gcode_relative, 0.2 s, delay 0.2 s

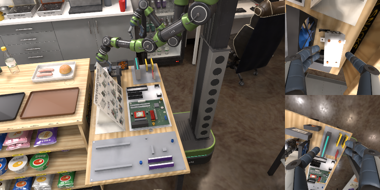R 391 -317 294, 0 0 -100, -91 -41 0, 65, tips 0 -42 145, 12 40 146, -12 40 146. L 665 -123 126, -1 0 -100, 97 23 -1, 66, tips 0 42 145, 12 -41 147, -12 -41 147. Base. Camera 488 1295 1068, -6 -75 -65, -99 11 -4

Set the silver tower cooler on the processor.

T1 G91 G1 X0.0 Y0.0 Z0.0 A0.0 B0.0 C0.0 S65.4
T2 G91 G1 X0.1 Y-0.4 Z-1.5 A0.0 B0.0 C0.0 S66.7
